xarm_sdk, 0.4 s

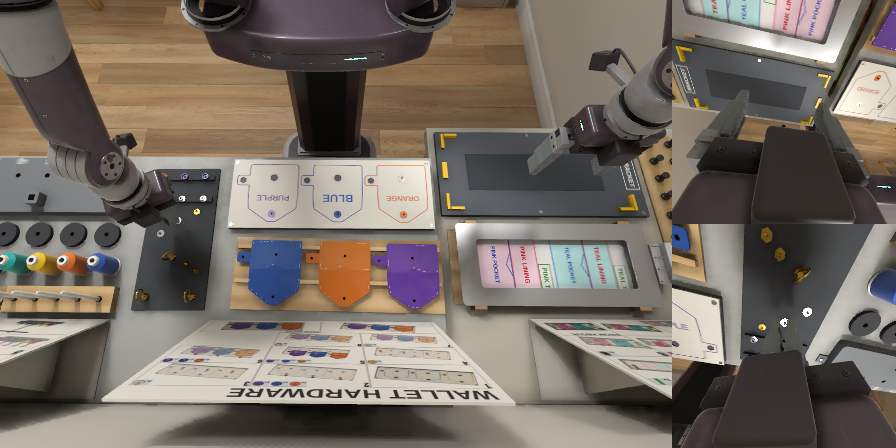R 433 -285 58, 0 0 -100, 43 -90 0, 9. L 379 411 177, 0 0 -100, 0 -100 0, 94. Base. Camera 654 41 682, -32 -1 -95, -1 100 0
right.set_servo_cartesian([432.6, -284.9, 58.0, -179.8, 0.1, 25.6])
right.set_gripper_position(86)
left.set_servo_cartesian([378.7, 411.4, 177.2, 179.9, 0.1, 0.0])
left.set_gripper_position(850)
base.move(0.0, 0.0, 0.0)

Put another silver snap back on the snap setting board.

right.set_servo_cartesian([431.2, -285.5, 43.6, -179.9, 0.2, 25.1])
right.set_gripper_position(88)
left.set_servo_cartesian([378.6, 411.6, 177.2, 179.9, 0.1, 0.0])
base.move(0.1, 0.2, 0.0)
